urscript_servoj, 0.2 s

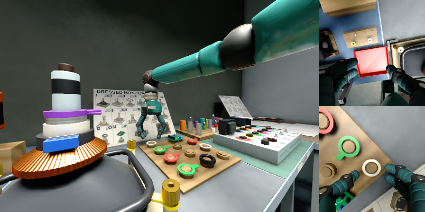R joints 119 31 -86 55 100 -83 -23, 632 -31 58, 0 0 -100, 31 95 0, 48, tips 0 -33 146, 12 32 147, -12 32 147. L joints 131 112 -78 131 -62 99 -30, 346 333 228, 0 0 -100, 17 -99 0, 53, tips 0 36 145, 12 -34 146, -12 -35 147. Torso joints 365. Base. Head -7 2. Camera 183 -11 197, 99 -12 -4, -12 -99 0
servoj([2.0831, 0.5459, -1.5037, 0.9578, 1.7366, -1.4547, -0.4101]) # right
rq_move(159) # right
set_thumb([0.000, -0.033, 0.146]) # right
set_index([0.012, 0.032, 0.147]) # right
set_middle([-0.012, 0.032, 0.147]) # right
servoj([2.2938, 1.9466, -1.3579, 2.2807, -1.0870, 1.7293, -0.5307]) # left
rq_move(148) # left
set_thumb([0.000, 0.036, 0.145]) # left
set_index([0.012, -0.034, 0.146]) # left
set_middle([-0.012, -0.035, 0.147]) # left
set_torso([0.365])
set_base([0.000, 0.000, 0.0000])
set_head([-0.1211, 0.0361])

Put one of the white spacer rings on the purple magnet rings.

servoj([2.0525, 0.5383, -1.5063, 0.9564, 1.7175, -1.4280, -0.4101]) # right
rq_move(160) # right
rq_move(146) # left
set_thumb([0.000, 0.035, 0.145]) # left
set_index([0.012, -0.034, 0.147]) # left
set_middle([-0.012, -0.034, 0.147]) # left
set_head([-0.1198, 0.0373])
